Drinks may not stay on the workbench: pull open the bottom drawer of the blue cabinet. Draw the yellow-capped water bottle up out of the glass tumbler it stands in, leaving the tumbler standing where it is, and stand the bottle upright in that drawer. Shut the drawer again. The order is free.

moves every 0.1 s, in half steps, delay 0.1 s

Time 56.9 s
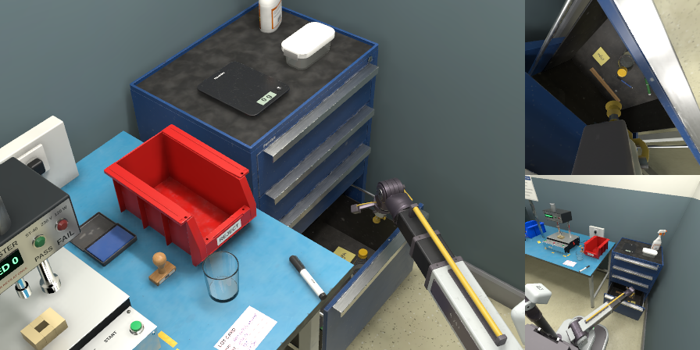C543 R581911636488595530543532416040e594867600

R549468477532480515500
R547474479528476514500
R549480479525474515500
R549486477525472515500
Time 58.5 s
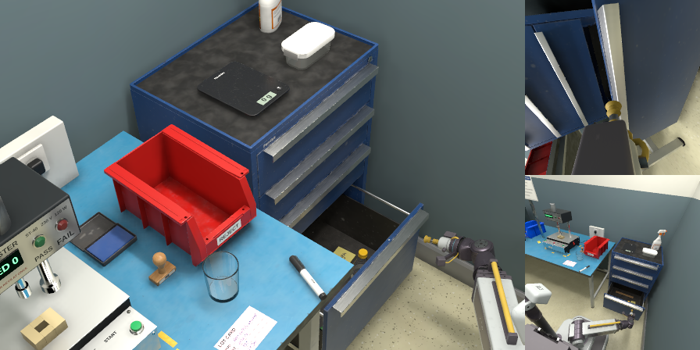C543 R618920620427531561529595487040e650896567

R488578518525500529500
R467578532523500527500
R452570543518500522500
R448550545512500513500
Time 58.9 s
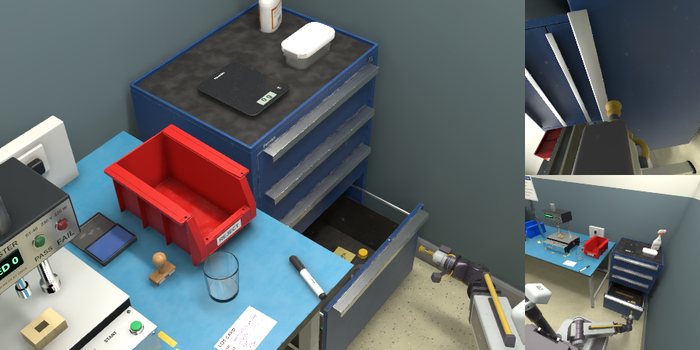C543 R614935625423505564510599503040e650919570

R451528541505500505500
R461512531
R473504521
R486500509
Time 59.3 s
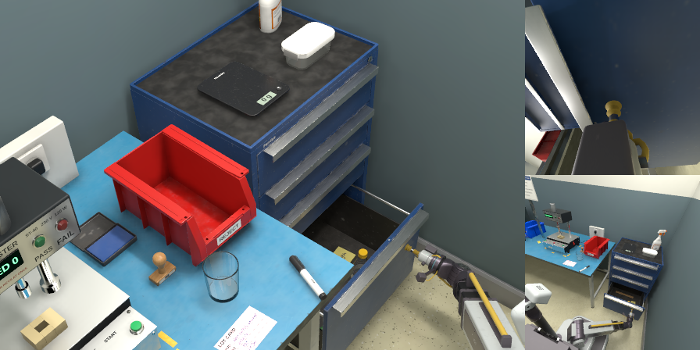C543 R606941632423500564506600507040e643929579

hold
hold
R495500505500500500460
R490500510
R483500515
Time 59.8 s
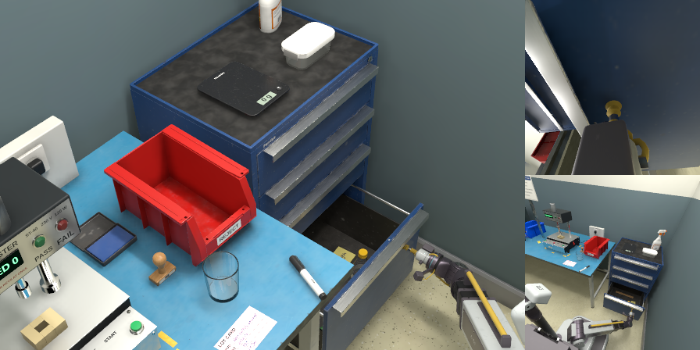C543 R604940633423500564506600507040e641929580

R480498516
R478498518
R478500520
R471500523
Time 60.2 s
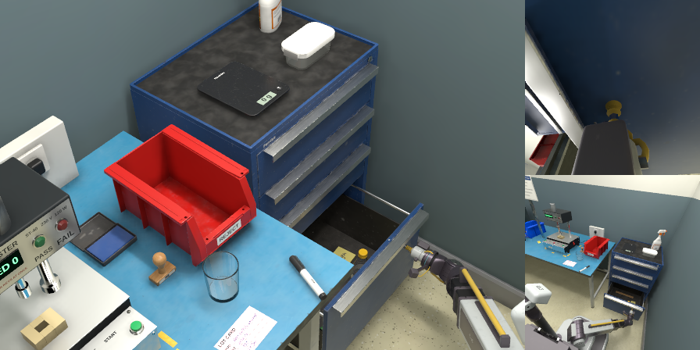C543 R600940637423500564506600507000e637929584

R463500531
R451500541
R441500551
R431500560
